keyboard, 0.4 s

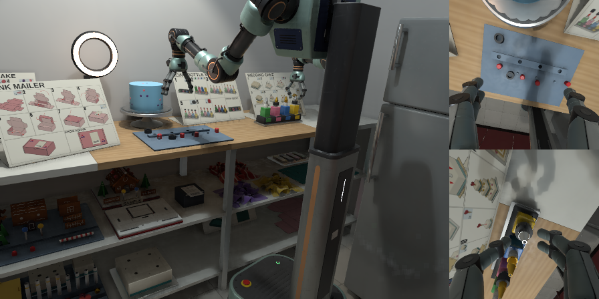R 441 314 1985, 0 100 -7, 83 -4 -55, 42, tips 0 -30 145, 12 29 147, -12 29 147. L -198 246 1526, 0 100 0, 73 0 69, 126, tips 0 75 145, 12 -74 147, -12 -74 147. Base. Camera 466, 2 32 95, 100 -6 0

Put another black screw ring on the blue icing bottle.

R> a8 r24 s33 i1 q25 j2
